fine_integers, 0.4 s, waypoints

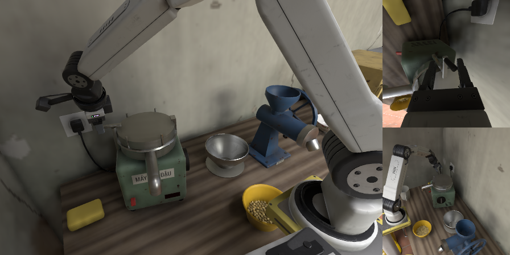R 576 319 300, 47 -3 -88, 88 -7 47, 41. Camera 40 339 587, 72 -42 -54, -51 -86 0
57570,31941,29954,20109,18675,4772,4141

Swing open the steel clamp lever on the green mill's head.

54551,31281,29248,17555,21713,5448,3800
